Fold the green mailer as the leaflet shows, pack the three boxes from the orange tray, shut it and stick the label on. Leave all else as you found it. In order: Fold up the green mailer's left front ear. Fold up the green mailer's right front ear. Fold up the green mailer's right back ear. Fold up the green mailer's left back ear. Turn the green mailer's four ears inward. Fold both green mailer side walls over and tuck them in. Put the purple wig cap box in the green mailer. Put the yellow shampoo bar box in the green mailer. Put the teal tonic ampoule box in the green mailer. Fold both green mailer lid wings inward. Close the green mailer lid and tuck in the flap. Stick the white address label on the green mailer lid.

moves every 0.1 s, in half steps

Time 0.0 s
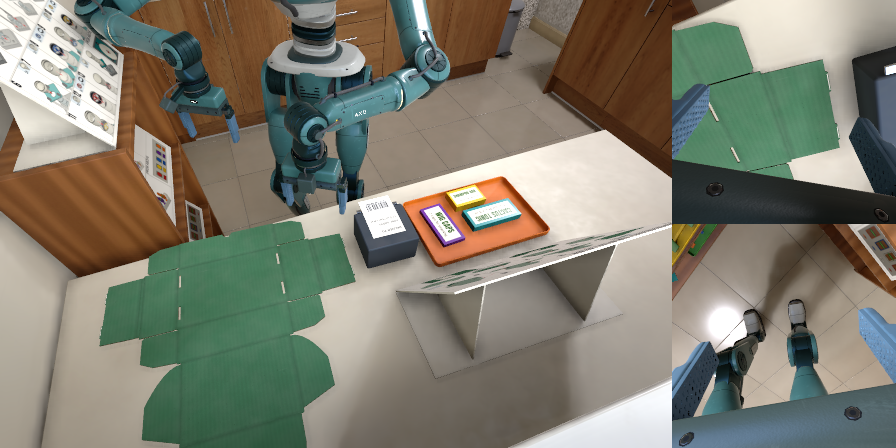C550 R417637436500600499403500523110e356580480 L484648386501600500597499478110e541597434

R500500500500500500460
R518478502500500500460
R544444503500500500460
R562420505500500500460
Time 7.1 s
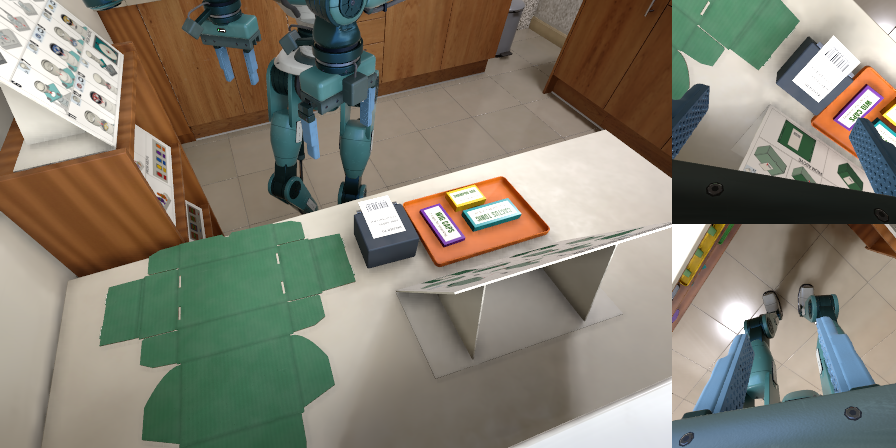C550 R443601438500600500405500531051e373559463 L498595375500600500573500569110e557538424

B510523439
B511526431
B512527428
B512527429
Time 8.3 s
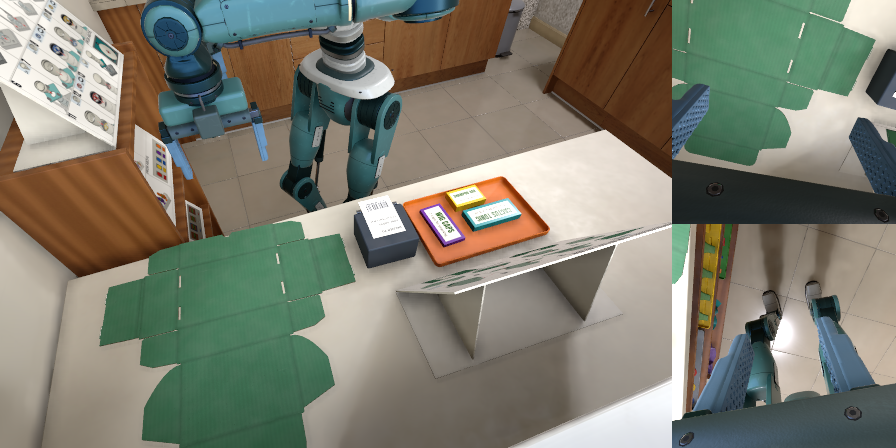C550 R428601440500600500425500566051e374559492 L453595361500600500594500534110e526538381

hold
hold
R516498488500504500500 L495504496500466500500
R531496478500506500500 L489508495500434500500
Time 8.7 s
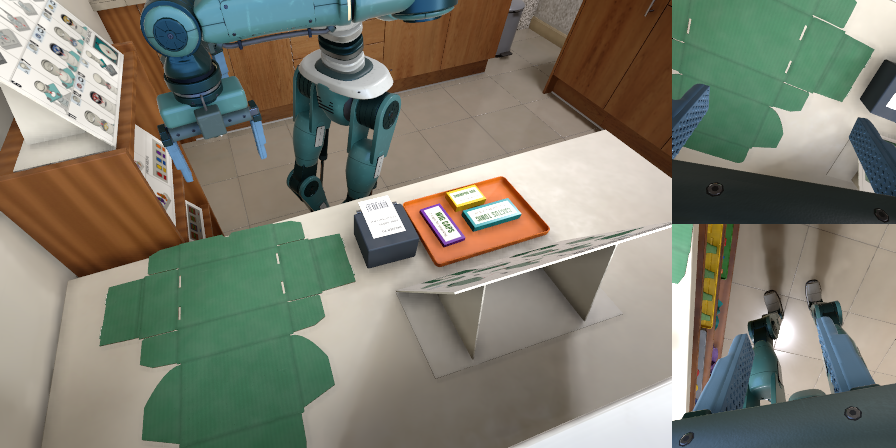C550 R430601439500600500426500567051e375559490 L453595361500600500587500550110e525538381

R536496472500506500500 L487510495500422500500
R536498472500506500500 L485510493500420500500
R538498473500508500500 L485508493500418500500
R538496473500508500500 L487508495500420500500e482492503
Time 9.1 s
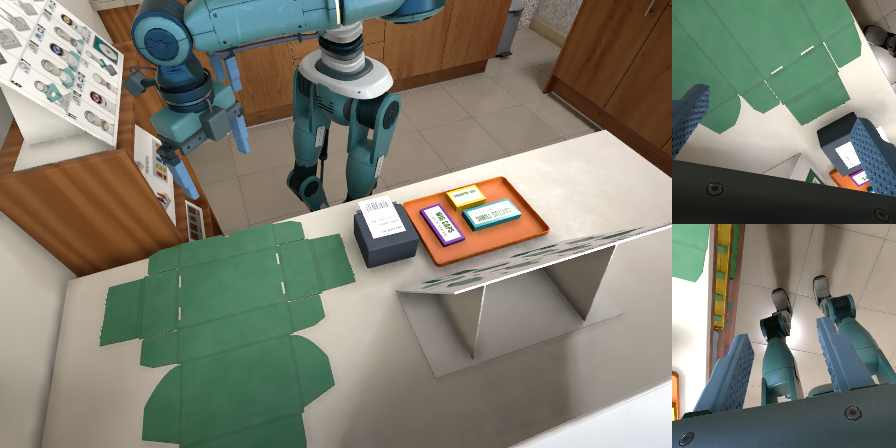C550 R438600433500600500430500571051e381558482 L450597359500600500544500590110e522538381

R538496473500508500500 L488508494500420500500
R536496475500508500500 L488508494500420500500
R535496473500506500500 L487510492500420500500
R535496473500506500500 L487508492500424500500
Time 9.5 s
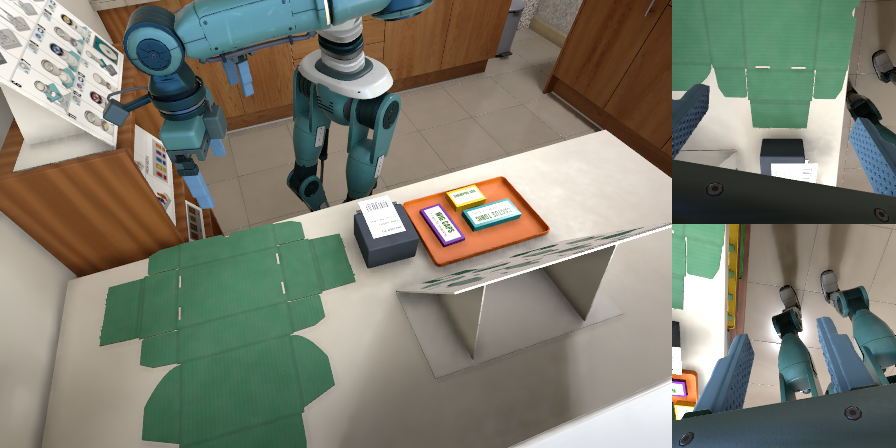C550 R446599427500600501434499575051e388557475 L447599358500600500486500599110e518537381

R523498484 L492504496500454500500
L497502500500484500500
L498500501500498500500
hold
